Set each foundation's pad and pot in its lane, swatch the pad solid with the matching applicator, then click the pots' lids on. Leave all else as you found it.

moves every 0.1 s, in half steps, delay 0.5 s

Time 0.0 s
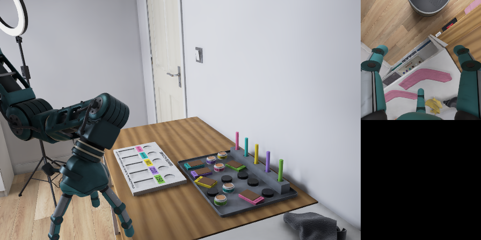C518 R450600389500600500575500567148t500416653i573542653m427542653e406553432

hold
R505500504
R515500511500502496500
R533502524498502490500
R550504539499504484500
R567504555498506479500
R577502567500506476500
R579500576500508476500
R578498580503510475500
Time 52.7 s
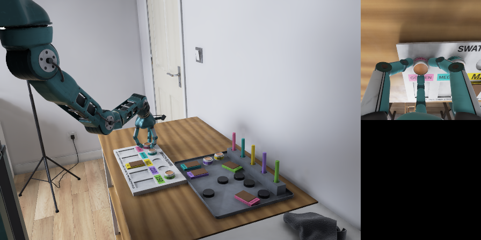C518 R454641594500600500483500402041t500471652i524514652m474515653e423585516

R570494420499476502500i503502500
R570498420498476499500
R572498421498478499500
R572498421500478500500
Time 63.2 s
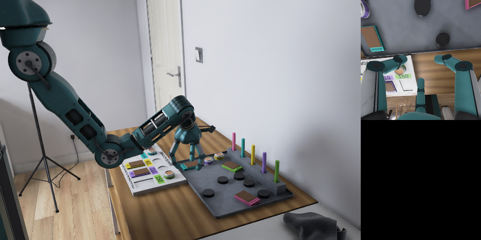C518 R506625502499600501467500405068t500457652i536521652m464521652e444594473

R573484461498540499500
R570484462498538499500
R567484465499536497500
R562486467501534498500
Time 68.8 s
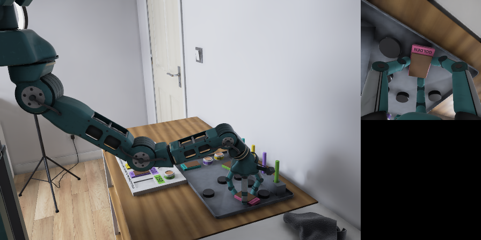C518 R548645480500600500406500465051t500466652i529517652m470517652e466597469

R412496576499474502500
R412498576499472502500
R412498576499472502500
R412500576501474503500
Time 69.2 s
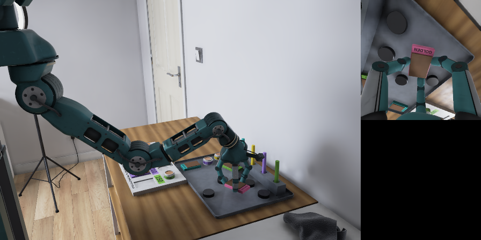C518 R536637491501600500412500452051t500466652i529517652m470517652e460604473

R412500576502474501500
R412498576502474501500
R412498576499474502500
R412500576499474502500
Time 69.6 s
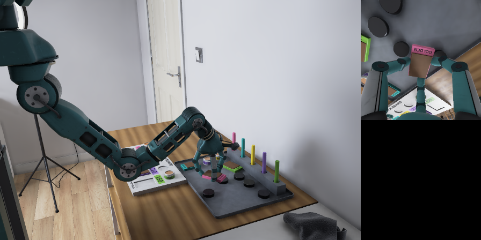C518 R517636507501600499423500436051t500466652i529517652m470517652e449612479

R412500576499472502500
R412498576501472503500
R412496576502474501500
R413498574502474501500
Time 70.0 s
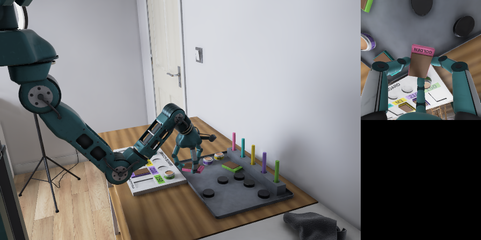C518 R501636521501600500435501424051t500466652i529517652m470517652e441616483

R413500574500474500500
R415498575500474500500i486491495m514490495
R414498577501474503500i486491495m514490495
R414498577501474503500i486491495m514490495
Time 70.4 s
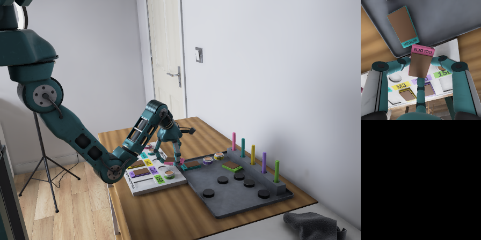C518 R480636539501600500453500412051t500466652i529517652m470517652e431619491

R413498574502474501500i486491495m514490495
R413498574502474501500i486491495m514490495
R412498576502472501500i486491495m514490495
R419504570500474500500i486491495m514490495
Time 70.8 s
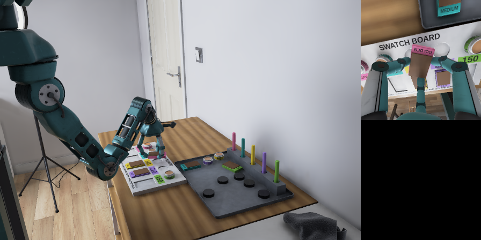C518 R461636555501600499471500404051t500466652i529517652m470517652e425619497

R426510565500478500500i486491495m514490495
R441514552502482501500i486491495m514490495
R456518537502486501500i486491495m514490495
R475518521502492501500i486490495m514490495
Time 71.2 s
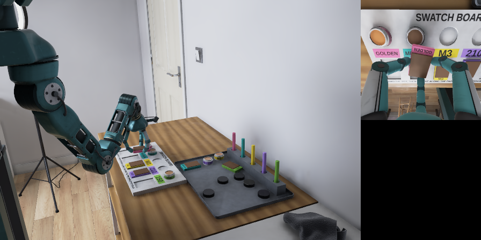C518 R445635569500600500488500401051t500466652i529517652m470517652e420618503

R490512508i486490495m514490495
R499508502i486490495m514490495
Ri486490495m514489495
Ri486490495m514489495
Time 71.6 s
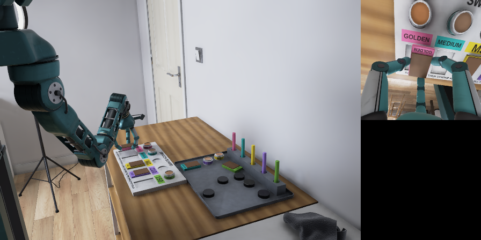C518 R431638581501600500503499400051t500466652i529517652m470517652e414615510

Ri486490495m514489495
Ri486490495m514489495
Ri486490495m514489495
Ri486490495m514489495
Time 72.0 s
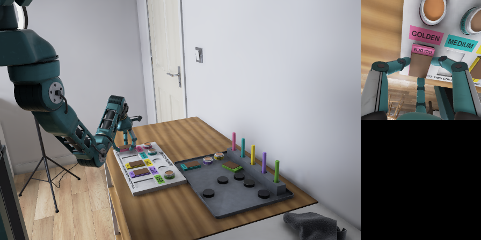C518 R428640583500600500506500400051t500466652i529517652m470517652e413615510

R498502499i486490495m514489495
R499504497i486490495m514489495
R497506497i486490495m514489495
R499510497500502500500i486490495m514489495
R498512499i486490495m514489495
R498510499i486490494m514489494
R500508500i486490494m514489494
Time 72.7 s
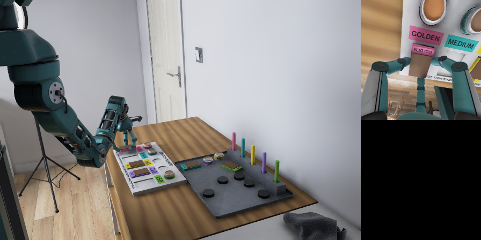C518 R428641583500600500506500400051t500466652i529517652m470517652e413615510

Ri486490494m514489494
Ri487490495m514489495
Ri487490495m513489495
Ri487490495m513489495
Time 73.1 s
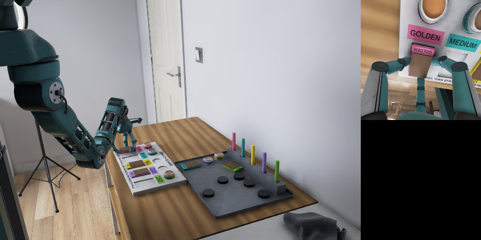C518 R428643583500600500505500400051t500466652i529517652m470517652e412616509

Ri487490495m513489495
Ri487490495m513489495
R500502500t500507498i493495498m507494498
Rt500501500i499500500m501500500
Rt500499500i501500500m499500500
R498502499499502502500t500499500i501501500m498501500
R501494498t500498500i502501500m498501500
R503480499t500498500i502501500m498501500
R524466496503504499500t500495500i505503500m496502500
R561464487504512500500
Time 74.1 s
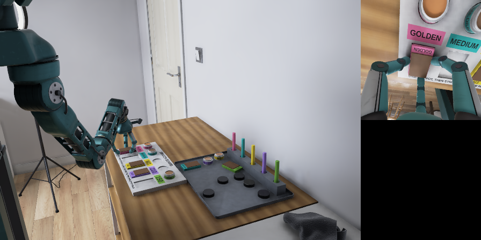C518 R428643583500600500505500400053t500464653i530517652m470518652e412616509

R593470479504520500500
R608482475504522500500
R611490474504522500500
R613494475505522498500
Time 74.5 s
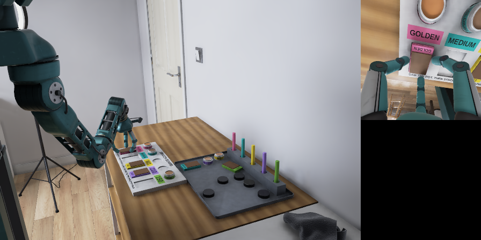C518 R430640582500600500503500400059t500462653i532519652m467519652e413615510

R612496477505522498500
R612498477505522498500
R613498475505524498500
R613498475503524497500
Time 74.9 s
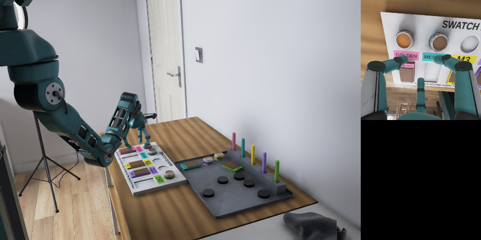C518 R448636578500600503490503401065t500459653i535520652m465520652e420614509

R611498474503522497500
R611498474504522495500
R611498474506522496500
R610498476506522496500
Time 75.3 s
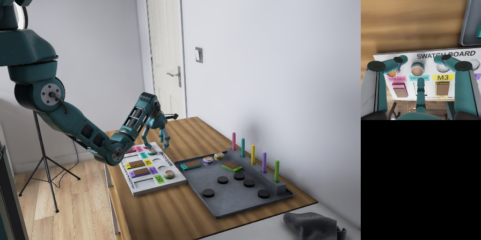C518 R475635573501600508471508404066t500459653i535520652m465520652e433611507

R612498477504522495500
R610500476504522495500
R606502476503522497500
R596506478503520497500
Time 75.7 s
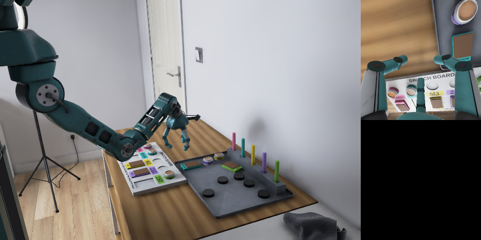C518 R496635568504599510458510410066t500458653i535520652m465520652e441607505

R578510483504516495500
R556516488503512495500
R534516494
R516512499501502498500
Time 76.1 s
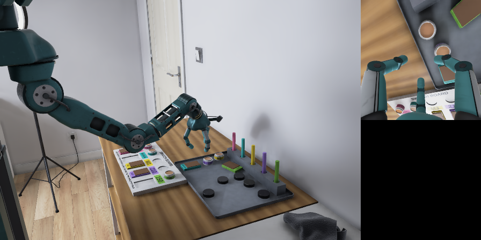C518 R519634563507599512444514418066t500458653i535520652m465520652e452598504

hold
hold
hold
R499504502t500505500i496498500m504498500
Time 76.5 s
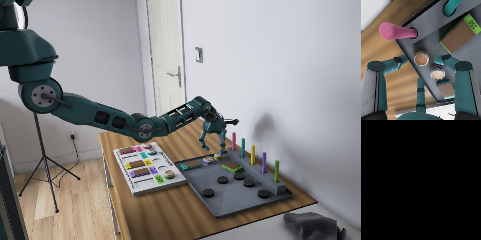C518 R535637560511599513436517425066t500458653i535520652m465520652e462587504

R501510503
R501516503t500505500i496498500
R502520501i497498500m503499500
R502522501t500507498i492495498m508495498
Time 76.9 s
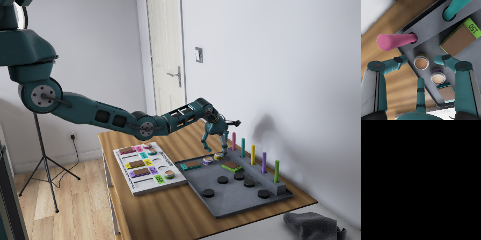C518 R536638560511599513436517425066t500458653i535520652m465520652e462587504

R502520501t500502500i499499500m501499500
R502516501t500499500
R502512501t500497501
Rm498501501
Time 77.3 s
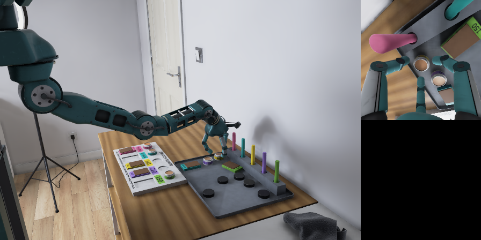C518 R536641560511599513436517425056t500464653i531518652m469518652e463586504

R500504500
hold
hold
hold
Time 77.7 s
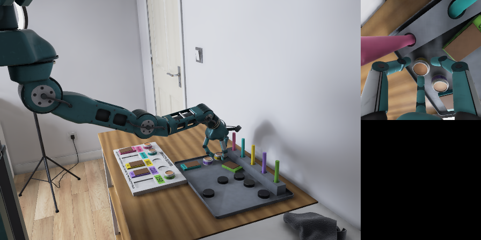C518 R536645560511599513436517425052t500465652i530517652m470517652e463585505

Rt500505500i496498500m504497500
hold
Rt500505500m505497500
Rt500505500i496498500m505497500
Rt500505500i496498500m505497500
Rt500505500m505497500
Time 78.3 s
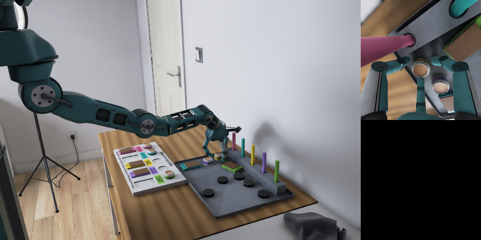C518 R537645560511599513436517425054t500465653i530517652m469518653e463585505

Rt500500499i499500501m500500499
Rt500504498i495497498m506497497
Rt500509497i490494496m511494495
Rt500512496i486492494m515491494
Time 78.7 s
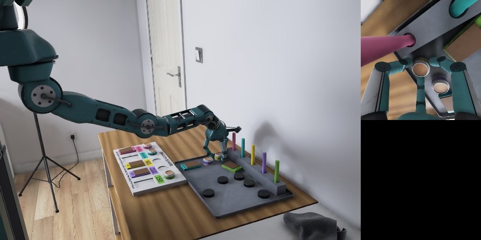C518 R536645560511599513436517425041t500472653i525515652m475514653e463585505

R500490500t500510497i489494495m512493495
R498476499t500507497i491495496m510494496
R485466500500498500500
R457460498500492500500m509495497
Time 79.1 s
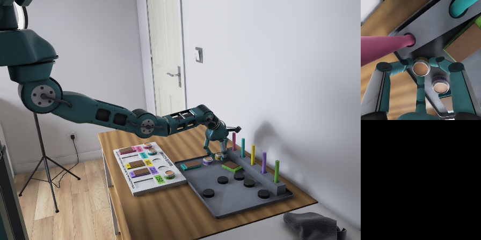C518 R537645560511599513436517425039t500473652i524514652m476514652e463585505

R429464496500488500500t500508497m510494496
R406474494500484500500t500509497i489494496m511494496
R392484494500482500500t500510497i488493495m513493495
R388494494499482502500t500511496i487492494m514492494
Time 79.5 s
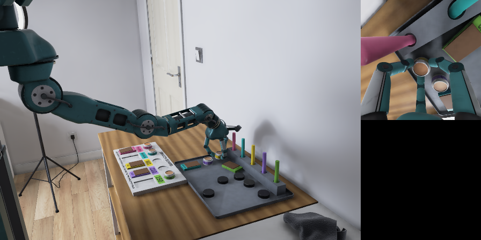C518 R536642560511598513436517425037t500474652i524514652m477513652e462587504

R388498494499482502500
R389498493499482502500
R389498493499482502500
R390500495499482502500
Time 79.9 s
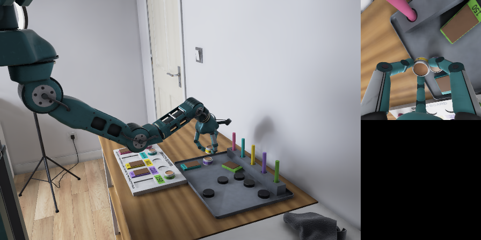C518 R523636559511598514442518420037t500474652i524514652m477513652e454599501

R392504496499482502500
R401508496499482502500
R416514496499486502500
R440520496499490502500
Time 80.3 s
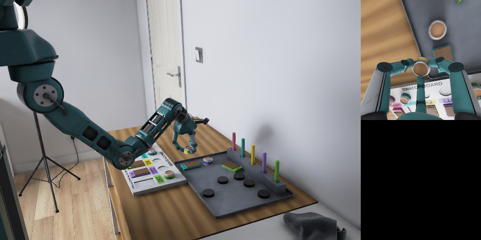C518 R497635558509598516454518413037t500474652i523514652m477513652e437614496

R461520498499494502500t500510496i488493495m513493495
R480516500t500507498i491495497m509495497
hold
R500504500
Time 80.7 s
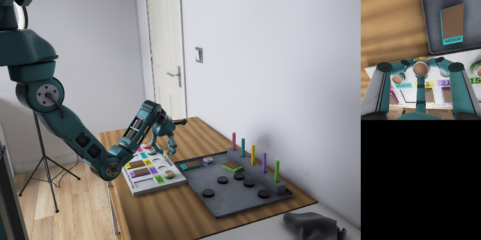C518 R475636557507598516466518408037t500474652i523514652m477513652e426621492

hold
hold
hold
R502504501
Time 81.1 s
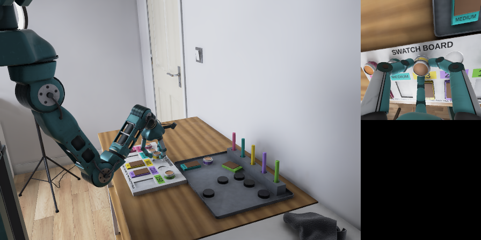C518 R468639556506598516469517407037t500474652i524514652m477513652e422622490

R502506501
R500510500
R500512500502498501500
R500514500
R500510500
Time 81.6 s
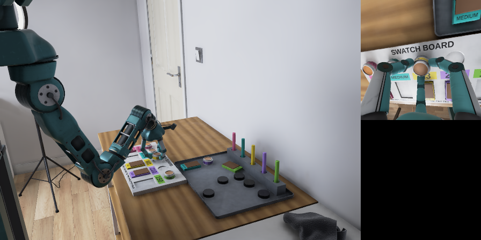C518 R468640556506598516469517407037t500474652i524514652m477513652e422623490

R500506500
Rt500508497i490494496m510494496
hold
Rt500509496i489493495m512494495
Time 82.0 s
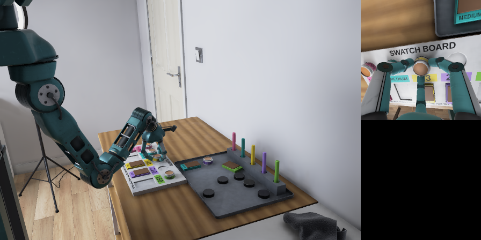C518 R468642556505598517469518406037t500474652i524514652m477513652e422623489

Rt500510496i487493495m513493495
Rt500511496i487492494m514492494
R500504500t500508497i490494496m510494496
Rt500503499i497498499m503498499
R500502500500502500500t500499500i501500500m499500500
Rt500499500i501501500m499501500
R500500500t500498500i502501500m498501500
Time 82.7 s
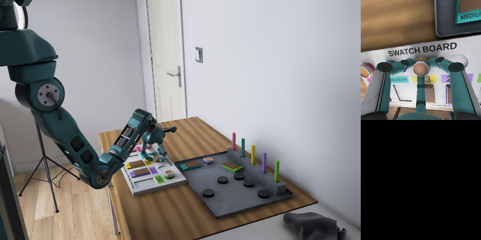C518 R468643556505598517469518406037t500474652i523514652m477513652e421623488

R500488500497500501500t500498500i502501500m498501500
R504472500t500494500i505503500m494503500
R529456498495506502500t500492500i507504500m493504500
R558452494494512504500
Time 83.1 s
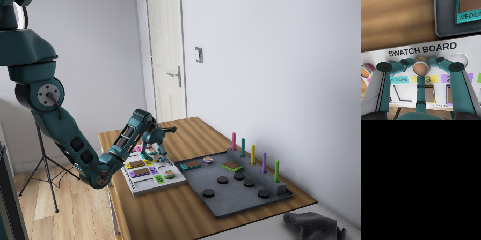C518 R468643556505598517469518407039t500472652i524514652m476514652e421623488

R585464493492518503500
R604484491492520503500
R611496490492522503500
R611500488492522503500
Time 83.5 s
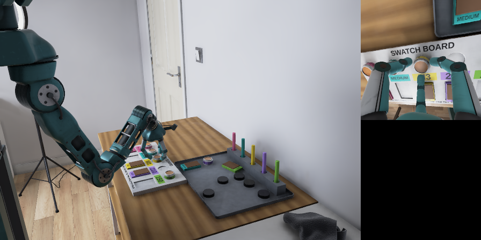C518 R469639556505599515468516407047t500468652i528516652m472516652e423622490

R609502489492522503500
R607506488495520502500
R599510491495520502500
R588514490495518502500
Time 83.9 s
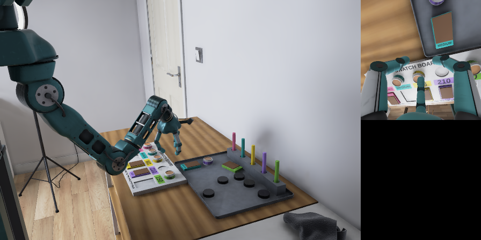C518 R488633554504600509456510411058t500463652i532519652m468518652e435615497

R567516494497514503500
R546518497497508501500
R522516499
R509510500
